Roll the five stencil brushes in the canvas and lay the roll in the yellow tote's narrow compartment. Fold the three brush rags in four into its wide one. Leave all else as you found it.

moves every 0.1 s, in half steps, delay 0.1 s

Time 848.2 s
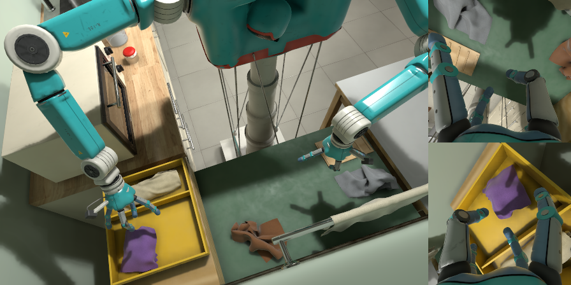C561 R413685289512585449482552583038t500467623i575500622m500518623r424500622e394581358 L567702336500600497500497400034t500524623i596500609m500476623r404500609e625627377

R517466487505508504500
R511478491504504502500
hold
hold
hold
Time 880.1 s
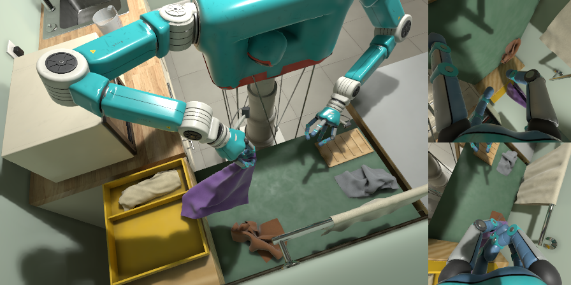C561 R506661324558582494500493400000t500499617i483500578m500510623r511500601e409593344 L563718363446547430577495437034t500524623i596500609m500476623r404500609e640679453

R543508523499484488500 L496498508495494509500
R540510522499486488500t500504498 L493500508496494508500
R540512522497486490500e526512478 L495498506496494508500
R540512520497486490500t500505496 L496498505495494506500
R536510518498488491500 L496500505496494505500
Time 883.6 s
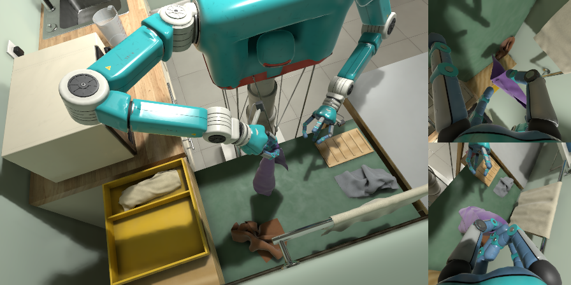C561 R520666331568574504516490402000t500499617i483500578m500510623r511500601e417599337 L562718365447538424582500443034t500524623i596500609m500476623r404500609e633682462

hold
Rt500504498
hold
hold
Rt500505496
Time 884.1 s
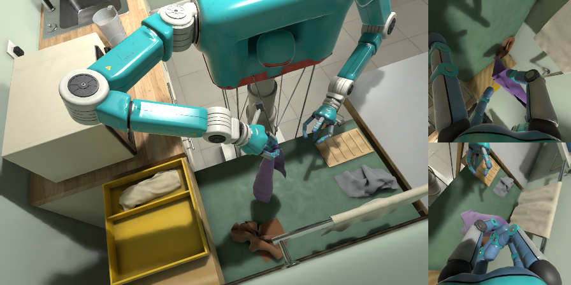C561 R520666331568574504516490402000t500499618i483500578m500510623r511500601e417599337 L562718365447538424582500443034t500524623i596500609m500476623r404500609e633682462

hold
hold
hold
Rt500506496
hold
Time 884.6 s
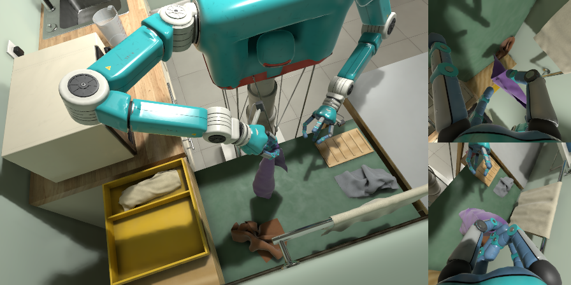C561 R520666331568574504516490402000t500499617i483500578m500510622r511500601e417599337 L562718365447538424582500443034t500524623i596500609m500476623r404500609e633682462

hold
hold
hold
Rt500505496
hold
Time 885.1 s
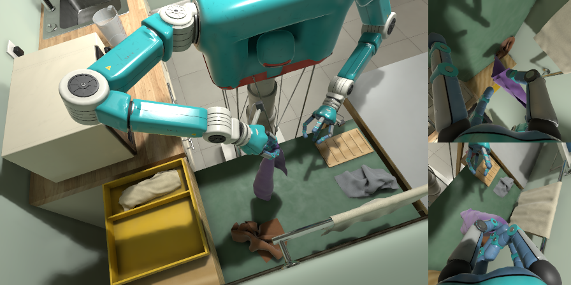C561 R520666331568574504516490402000t500499617i483500578m500510623r511500601e417599337 L562718365447538424582500443034t500524623i596500609m500476623r404500609e633682462

hold
Rt500505497
hold
hold
Rt500504498
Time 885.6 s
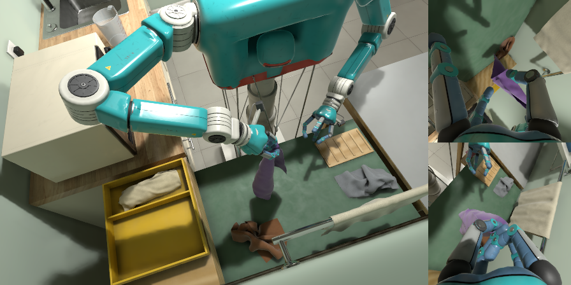C561 R520666331568574504516490402000t500499617i483500578m500510623r511500601e417599337 L562718365447538424582500443034t500524623i596500609m500476623r404500609e633682462

hold
hold
Rt500505496
hold
hold
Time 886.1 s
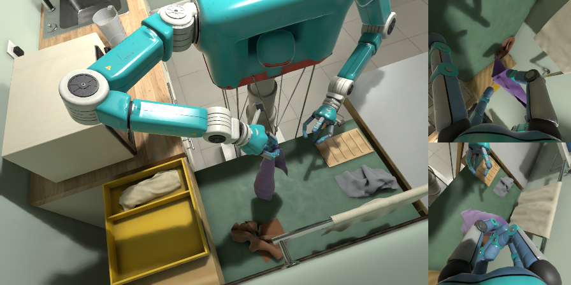C561 R520666331568574504516490402000t500499617i483500578m500510623r511500601e417599337 L562718365447538424582500443034t500524623i596500609m500476623r404500609e633682462

hold
Rt500506496
hold
hold
hold
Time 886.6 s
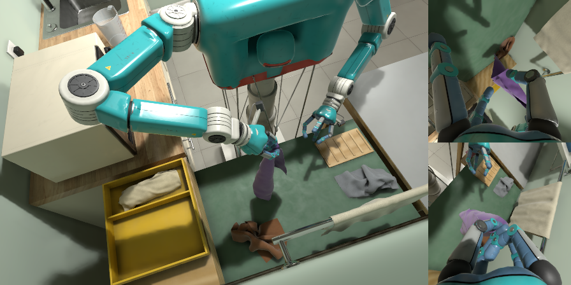C561 R520666331568574504516490402000t500499617i483500578m500510623r511500601e417599337 L562718365447538424582500443034t500524623i596500609m500476623r404500609e633682462

hold
Rt500505496
hold
hold
Rt500505497
hold
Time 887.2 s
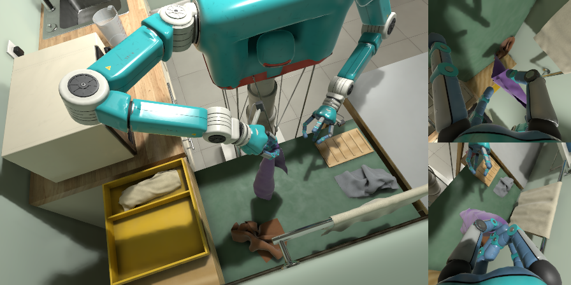C561 R520666331568574504516490402000t500499617i483500578m500510622r511500601e417599337 L562718365447538424582500443034t500524623i596500609m500476623r404500609e633682462

hold
Rt500504498
hold
hold
Rt500505496
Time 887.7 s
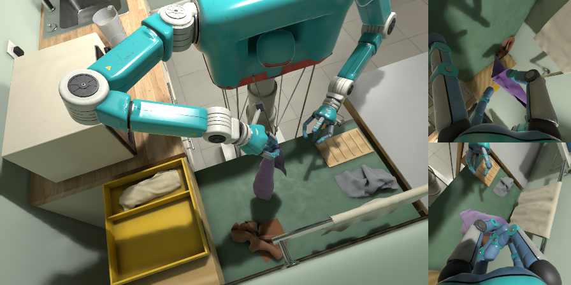C561 R520666331568574504516490402000t500499618i483500578m500510623r511500601e417599337 L562718365447538424582500443034t500524623i596500609m500476623r404500609e633682462

hold
hold
hold
Rt500506496
hold
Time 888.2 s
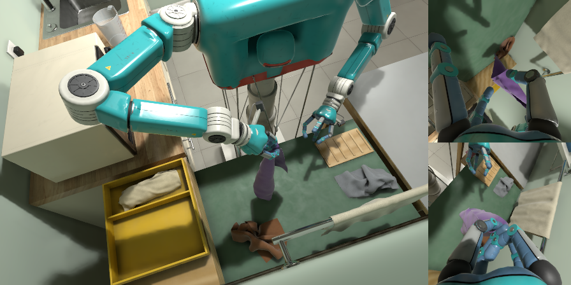C561 R520666331568574504516490402000t500499617i483500578m500510622r511500601e417599337 L562718365447538424582500443034t500524623i596500609m500476623r404500609e633682462

hold
hold
hold
Rt500505496
hold
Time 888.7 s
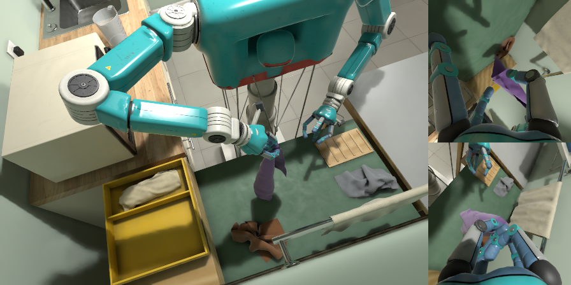C561 R520666331568574504516490402000t500499617i483500578m500510623r511500601e417599337 L562718365447538424582500443034t500524623i596500609m500476623r404500609e633682462

hold
Rt500505497
hold
hold
R500502500t500504498 L490498494498504500500
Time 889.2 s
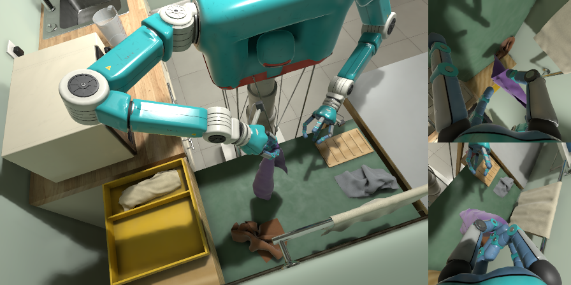C561 R520666331568574504516490402000t500499617i483500578m500510623r511500601e417599337 L562718365447538424582500443034t500524623i596500609m500476623r404500609e633682462

R500506500 L481498487496508502500
R500508500 L477500483494508502500
R500506502t500505496 L477502485494508502500
R500508502 L475500485492510502500
R500508502 L471500483492512502500
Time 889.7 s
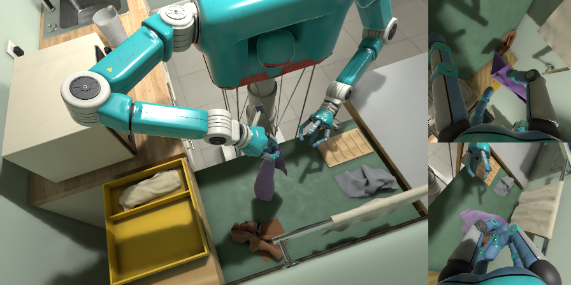C561 R520668331568573504516490402000t500499617i483500578m500510623r511500601e418601336 L556719361441534426578498437034t500524623i596500609m500476623r404500609e633684454

R500510502 L471500481492512502500
R500510502t500506496 L469500479492512502500
R500510502 L467502479490514502500
R498508500 L467502481490514502500
R498508500 L469502483492514502500
